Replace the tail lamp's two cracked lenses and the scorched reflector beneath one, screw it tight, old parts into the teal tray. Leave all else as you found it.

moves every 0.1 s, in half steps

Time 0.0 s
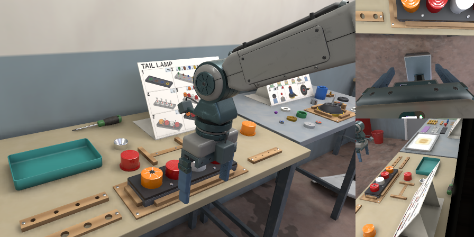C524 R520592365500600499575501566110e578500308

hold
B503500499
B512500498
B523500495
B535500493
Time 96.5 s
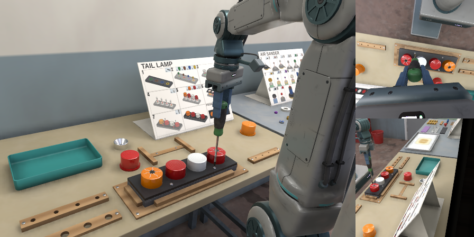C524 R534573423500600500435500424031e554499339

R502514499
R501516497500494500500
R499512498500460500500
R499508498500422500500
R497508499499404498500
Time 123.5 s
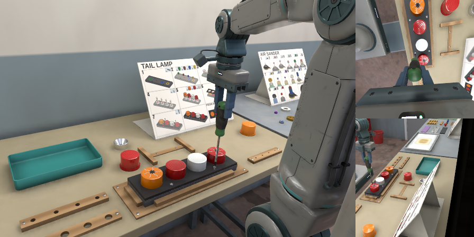C524 R535573421501600500458500591031e557500338

R498500497501618502500
R498500497500618500500
R498500497500616500500
R497500499501616502500
R497500499501618502500
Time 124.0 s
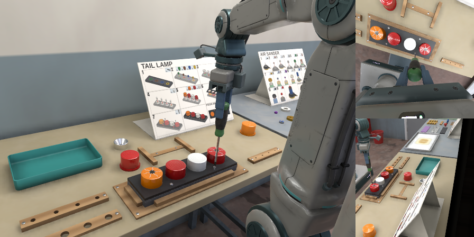C524 R534573421500600500562500579031e556500337

R497500499501618502500
R497500499500618500500
R498500501500618500500
R498500504501618502500
R497500502501618502500
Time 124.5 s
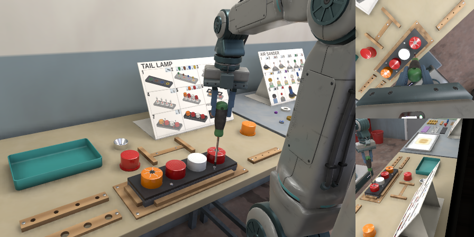C524 R534573421500600500598500480031e555500337

R498500501501618502500
R499500503501618502500
R499498503501618502500
R499498503500616500500
R499500503500616500500
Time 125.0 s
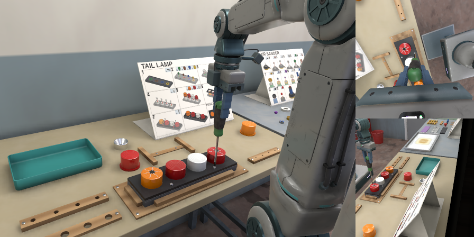C524 R533573422500600500527500404031e554500337

R502500503501618502500
R504500502503618501500
R504502502502610499500
R501508502500568500500
R500516500500516500500
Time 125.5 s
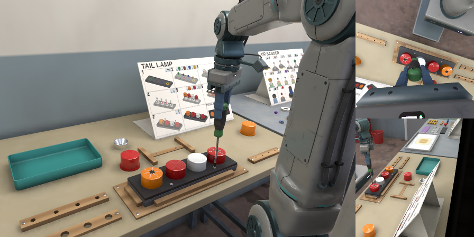C524 R534574422500600500446500416031e553500338

R499512498500456500500
R499508498500408500500
R499508498497386499500
R498508497497380499500
R500508496499380498500
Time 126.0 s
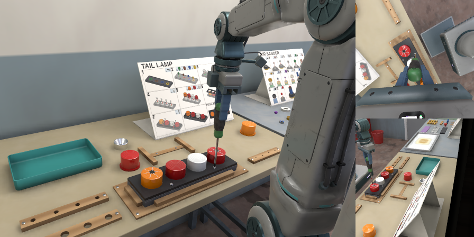C524 R533574422500600501530501405031e554499337

R501508497499380498500
R503508498497380499500
R503508498498380497500
R502508499499380498500
R503508501499380498500
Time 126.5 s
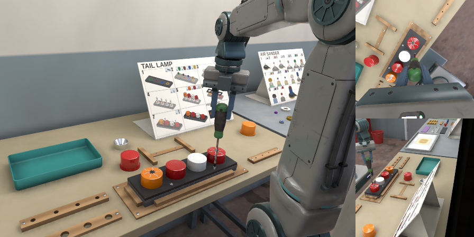C524 R534574421499600500599501484031e555500337

R503508501498380497500
R503508501501380497500
R503508501501380497500
R501508502499380498500
R502508503499380498500
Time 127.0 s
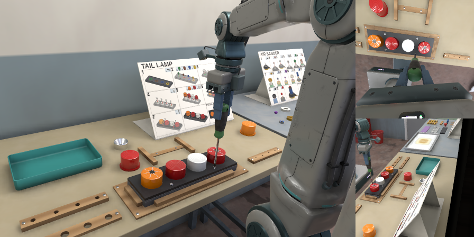C524 R534574421500600499559501581031e556500338

R501508502500380500500
R501508502500380500500
R501508502502380499500
R501508502500380500500
R501508502500380500500
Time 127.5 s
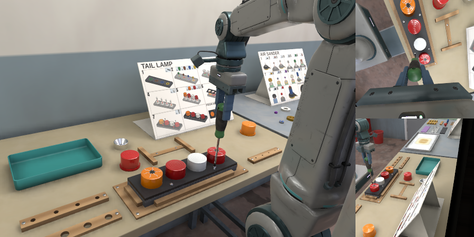C524 R535574421500600500455500589031e557500338

R499508503500380500500
R499508503500388500500
R499508503500428500500
R498508501500472500500
hold
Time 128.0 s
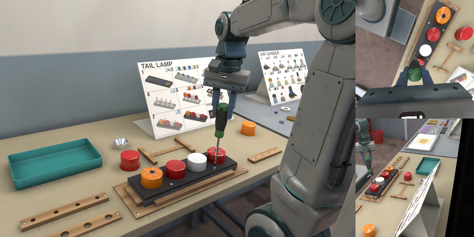C524 R535574422500600501410500544031e558500338

hold
hold
R500498500
R500490500500508500500
R502488499500548500500
R501494497501592502500
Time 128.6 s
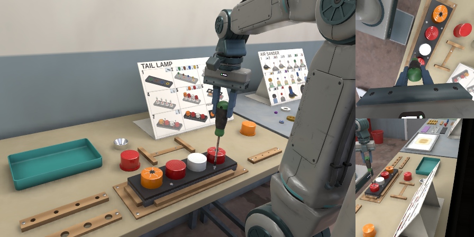C524 R535573422501600500418500557031e558500338

R501500497501612502500
R501500497500616500500
R499500498500618500500
R496500498500618500500
R498500497501618502500
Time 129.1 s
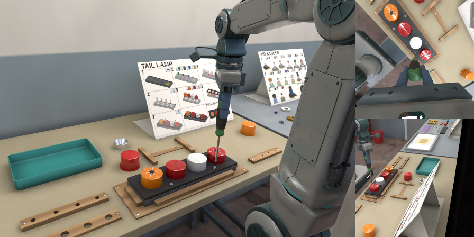C524 R534573421501600500511500599031e557500337

R499500498501618502500
R497500499501618502500
R496500500500618500500
R496500500501618502500
R497500499501618502500
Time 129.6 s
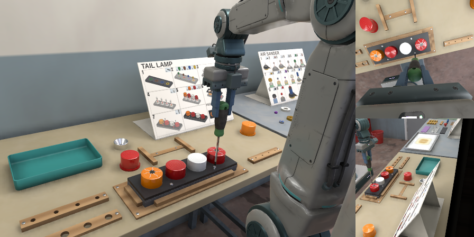C524 R534573421500600500594500534031e556500337

R498500501501616502500
R498500504501616502500
R498500504501618502500
R499500503500618500500
R499500503500618500500
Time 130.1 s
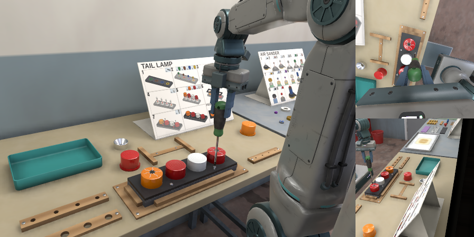C524 R533573421500600500573500432031e555500337

R499500503501618502500
R501498502501618502500
R503498501501618502500
R502500503501618502500
R502502503500610500500e489500498
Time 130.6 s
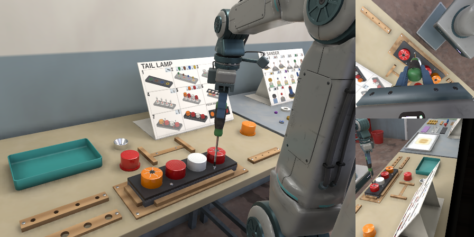C524 R534573422499600500472500404031e554500337

R501508502500568500500
R500514500502516499500
R499512498500454500500
R499510498500406500500
R498508497497386499500
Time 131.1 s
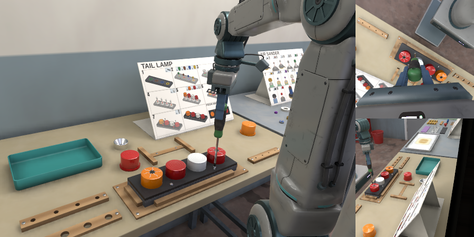C524 R534574422500600501466501406031e553499337

R498508497499382498500
R500508496499380498500
R502508496497380499500
R503508498497380499500
R503508498499380498500
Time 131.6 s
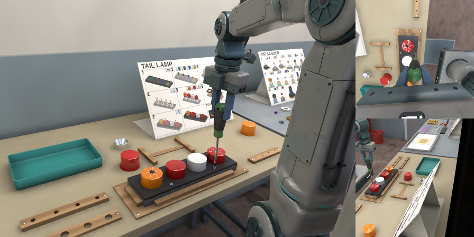C524 R534574421499600500575501434031e554500337

R502508499498380497500
R503508501498380497500
R503508501499380498500
R503508501499378498500
R503508501501378497500
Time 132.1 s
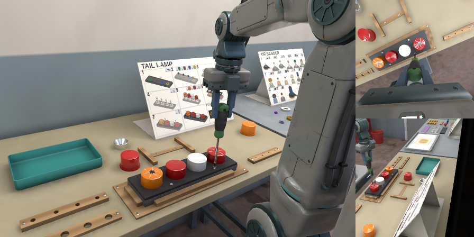C524 R534574421500600500593501538031e555500337

R501508502499380498500
R501508502500380500500
R501508502500380500500
R501508502500380500500
R501508502500380500500
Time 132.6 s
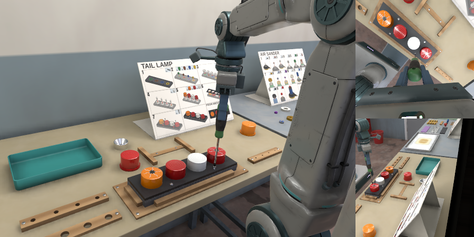C524 R534574421500600500508500600031e556500338

R501508502500380500500
R501508502500380500500
R499508503499380498500
R499508503499388498500
R498508501500428500500
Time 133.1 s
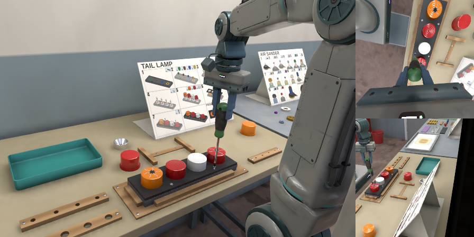C524 R535574422501600500416500554031e557500338

R500508500500472500500
R500508500
hold
R500504500498500501500
R500492496500508500500
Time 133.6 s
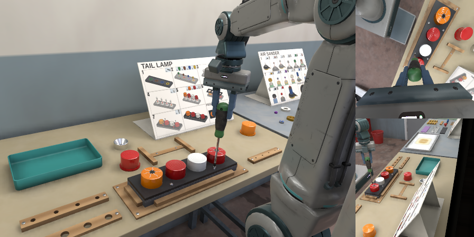C524 R535574422500600501410500544031e558500338

R496480491500522500500
R491478479500556500500
R485486474498590501500
R480494473501604502500
R478498474501606502500
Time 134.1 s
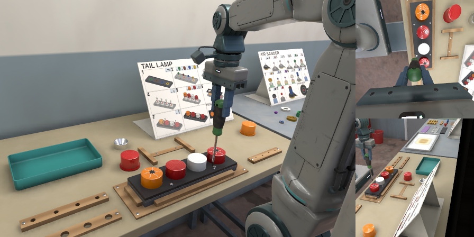C524 R532570417500600500451500587031e559500334

R476498477500606500500
R473498480498606501500
R471500481499608503500e487500487
R473500480501608502500
R471500478500606500500
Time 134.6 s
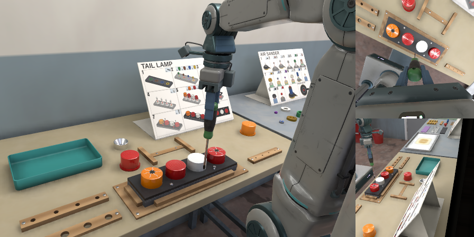C524 R524570411500600500547500588031e557500330

R470500479500606500500
R471500481501608502500
R471500481501608502500
R473500480499606503500
R473500480499606503500
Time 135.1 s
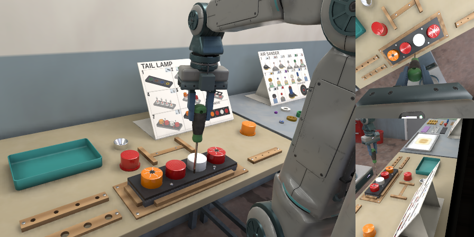C524 R517570405500600500600500508031e555500327

R471498481500606500500
R471498481500608500500
R472500482501608502500
R470502483501606502500
R469504489501606502500
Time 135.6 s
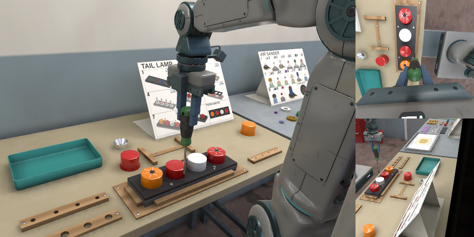C524 R509570400500600500561500420031e552501324

R468506495501608502500e477502498
R470508498501606502500
R469508501501598502500
R482506502498562501500
R494502502
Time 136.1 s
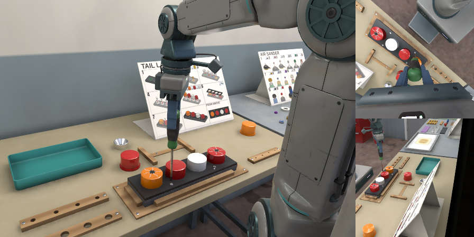C524 R501572400500600500479500402031e547501326

R500500500500504500500
hold
hold
R503504501
R506508501
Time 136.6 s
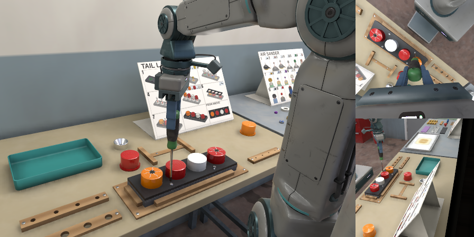C524 R501573400500600500477500403031e547501326

R504514500
R502518499500494500500
R500512500500460500500
R499508498500422500500
R499508498499404498500
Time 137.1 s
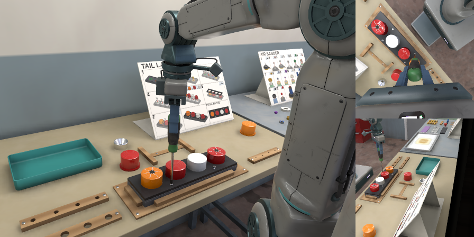C524 R502575399500600500506500400031e548501326

R499508498499402498500
R499508498499402498500
R501508497500402500500
R501506497500400500500
R501506497500400500500
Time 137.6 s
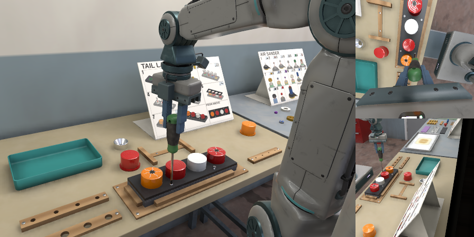C524 R502575399500600500577500436031e552500328

R501506497499402498500
R501506497499408498500
R500506500500442500500
R500506500500478500500
hold
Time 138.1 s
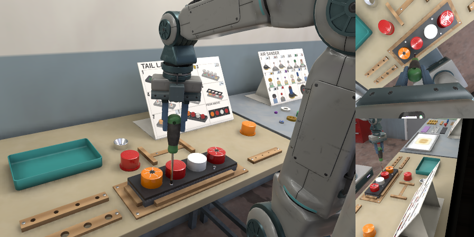C524 R502575398500600500600500503031e553500329

hold
R500496500
R501488502498508501500
R501488502498548501500
R499496503500590500500
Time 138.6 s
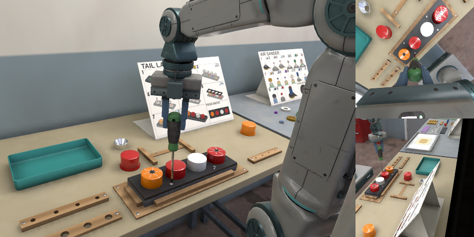C524 R502574398500600499599500488031e553500329

R497500502503610501500e485500491
R497500502501614502500
R499498503501614502500
R500498504501612502500
R500500504501614502500
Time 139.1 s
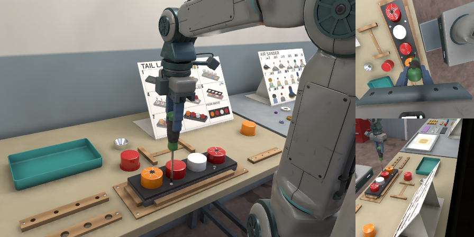C524 R502574399500600500540500408031e550500327

R501502502500606500500
R501510502500566500500
R500516500500516500500
R499512498500454500500
R499506498500406500500
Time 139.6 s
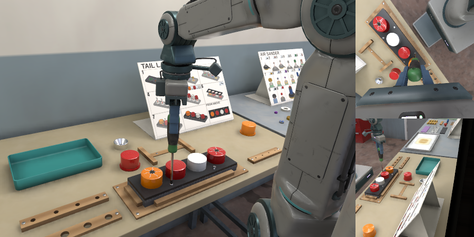C524 R502575399500600501504501400031e549500327

R499506498499386498500
R501506497499382498500
R503506498500380500500
R503506498500380500500
R504506500499380498500
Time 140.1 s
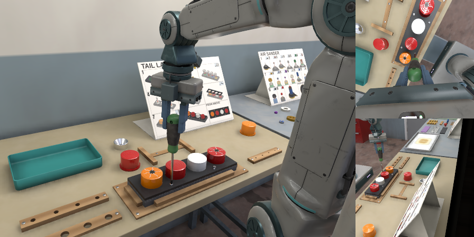C524 R502575399499600500594501466031e552500328

R503506501501380497500e505500504
R504506502501380497500
R504506502502380499500
R504506502502380499500
R502506503502380499500
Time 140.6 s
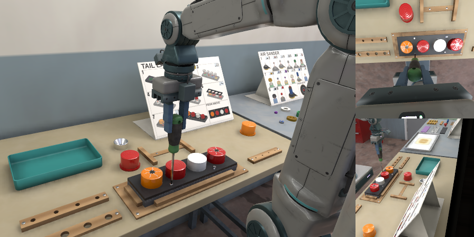C524 R503575398500600499572501569031e554500330

R501506502502380499500
R500506504502380499500
R499506503502380499500
R499506503502380499500
R499506503500380500500
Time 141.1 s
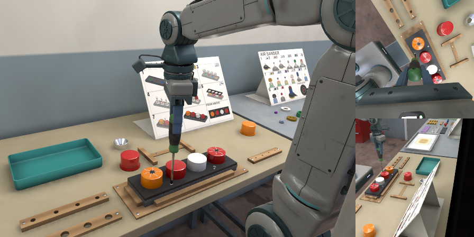C524 R503575399501600500471501596031e556500332

R502506503500380500500
R501506502500380500500
R501506502500378500500
R499506503500378500500
R499506503500388500500
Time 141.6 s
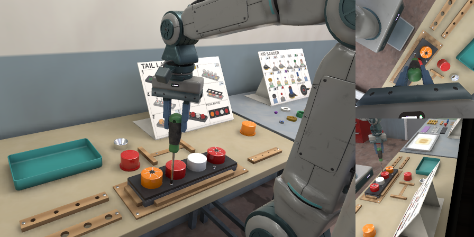C524 R503575399501600500402500518031e558500333

R499506503500430500500
R498506501500474500500
R501506502500494500500
hold
hold
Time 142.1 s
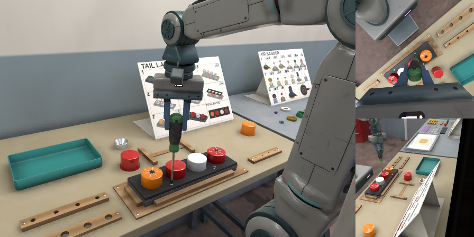C524 R503575400500600500400500497031e559500334

R500496500
R500488500500508500500
R502488499500548500500
R503496498500592500500e491500489
R501500497500612500500
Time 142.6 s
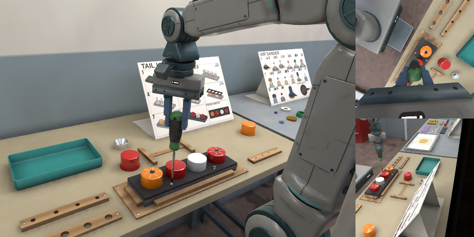C524 R503573399500600500409500542031e558500332

R501500497500616500500
R501500497501618502500
R501500497501618502500
R498500497500618500500
R498500497500618500500
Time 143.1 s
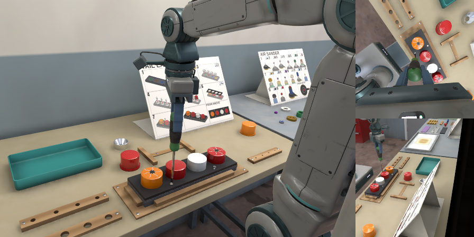C524 R503573399501600500496500600031e557500330

R498500497500618500500
R498500497501616502500
R496500500501616502500
R496500500499618503500
R498500501499618503500
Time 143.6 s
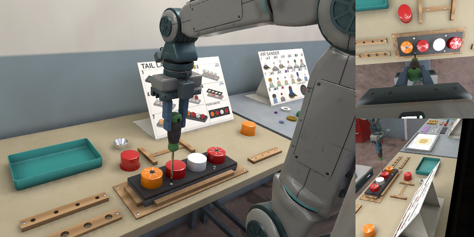C524 R502574398500600500587500549031e555500329

R498498501500618500500e485502491
R497498502500618500500
R497500502501618502500
R498500501501618502500
R499500503501618502500
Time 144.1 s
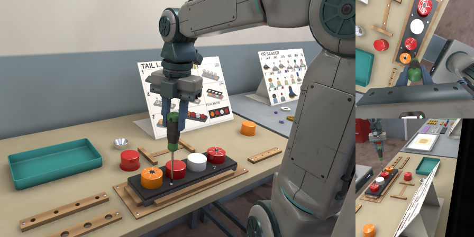C524 R502574399500600500583500444031e551500327

R499500506501616502500
R500500504500616500500
R501498502500618500500
R501500502501610502500
R501508502501568502500
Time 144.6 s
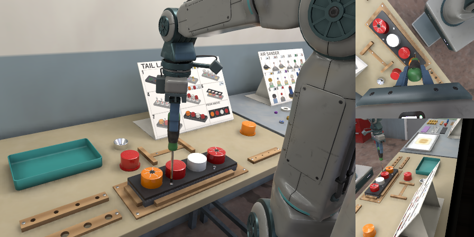C524 R502574399500600500494500400031e548501326

R501516502500516500500
R500512500500456500500
R499508498500408500500
R498508497499386498500
R501508497499380498500
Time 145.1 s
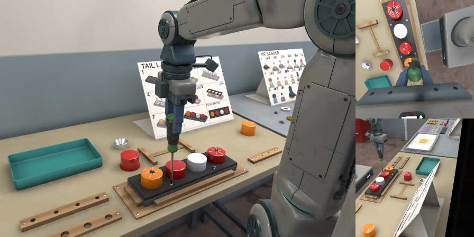C524 R501575399500600500544500410031e550500327

R502508496499380498500
R503508498500380500500e506500501
R504508500499380498500
R504508500499380498500
R504508500501380497500
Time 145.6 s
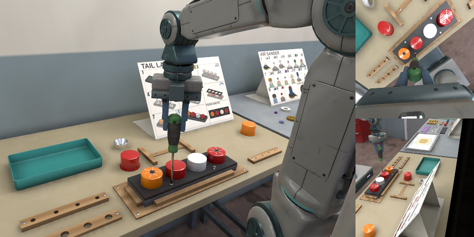C524 R502575398499600499599501510031e552500328

R504508502502380499500
R502508503501380497500
R502508503501380497500
R502506503502380499500
R501506502502380499500
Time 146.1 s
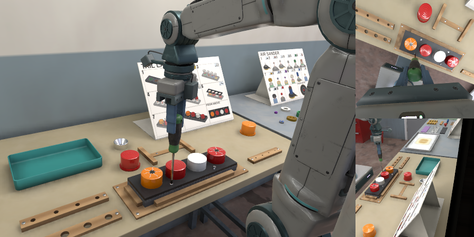C524 R503575399500600499536501593031e555500330

R501506502502380499500
R499506503500380500500
R500506504500380500500
R499506503500380500500
R501506502501380502500
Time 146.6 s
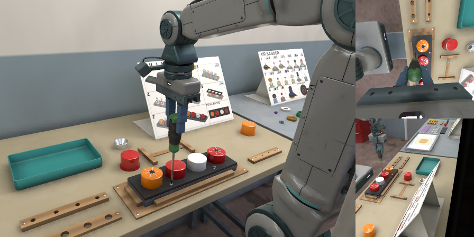C524 R503575399501600500433501574031e557500332

R501506502501380502500
R499506503500380500500
R499506503500388500500
R499506503500428500500
hold
